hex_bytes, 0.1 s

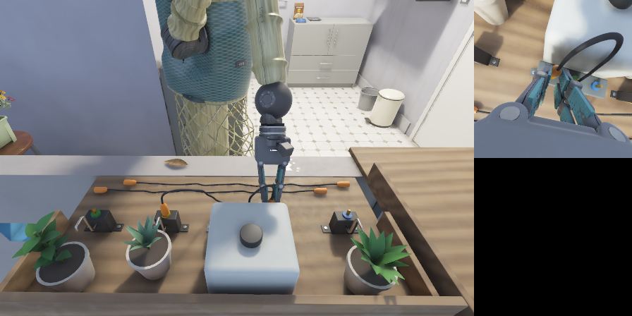R 81 449 396, -1 87 -50, -100 0 1, 16. Camera 559, 0 64 77, 100 0 0

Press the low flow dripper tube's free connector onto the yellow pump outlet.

7F67F781A800800800FFF
